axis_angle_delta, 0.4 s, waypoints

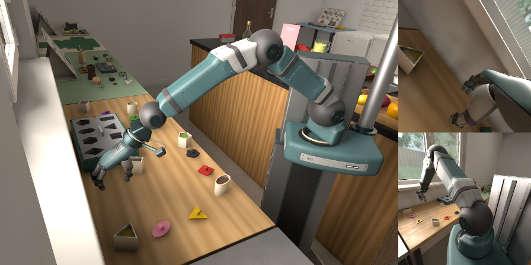R 430 -594 94, -12 -14 -98, 71 -71 2, 59, tips 15 10 124, 24 83 125, 7 84 125. Base. Camera 1025 -210 643, -85 -20 -48, -25 97 5

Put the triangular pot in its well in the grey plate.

position: 12.7 9.8 -1.8; rotation: 0.77 -0.63 -0.07 10.8; gripper: 5.9; thumb: 0.0 0.0 0.0; index: 0.0 0.1 0.0; middle: 0.0 0.0 0.0
base: 0.0 0.0 0.0
